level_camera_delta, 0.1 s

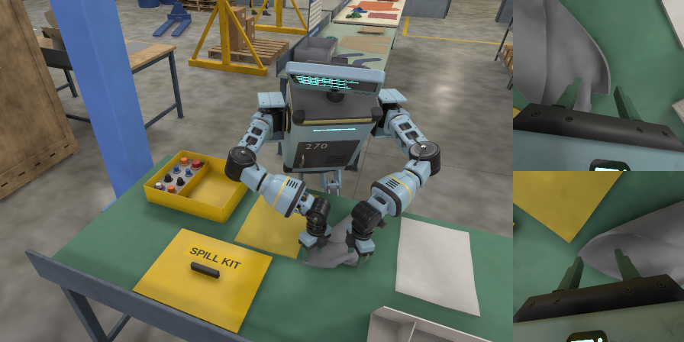R 193 964 805, 0 100 0, 82 0 57, 58. L 339 953 777, 0 100 1, 19 1 -98, 60. Base. Camera 996, -1 59 81, 100 1 0

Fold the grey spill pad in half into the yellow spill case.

R500512500500500500500 L500509500500500500500
